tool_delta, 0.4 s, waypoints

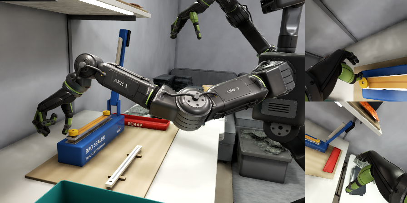R 137 -22 1043, 0 100 0, -87 0 49, 96, tips 15 -12 123, 21 106 124, 4 106 125, -13 107 122, -28 104 102. L -274 272 666, 0 100 0, 100 0 7, 35, tips 19 -24 124, 24 -74 125, 6 -74 125, -10 -41 65, -22 -39 59. Base. Camera 385, 1 25 97, 100 -4 0

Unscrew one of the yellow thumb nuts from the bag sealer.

R500497499500500500500 L502534500500500500504t496504501i500500500m500499500r500500500l500500499 B500500500
